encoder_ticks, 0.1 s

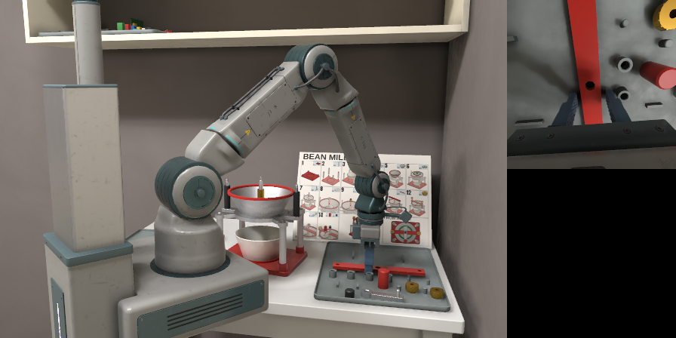R joints 8 45 2 106 -2 29 45, 555 -54 20, 0 0 -100, -76 -66 0, 45. Torso joints 488. Base. Camera -402 -861 495, 58 80 -17, 81 -59 0
2135,2560,2068,3253,2022,2383,2557,45,488,0,0,2048

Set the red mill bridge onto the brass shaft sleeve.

2135,2560,2068,3252,2022,2383,2557,5,488,0,0,2048
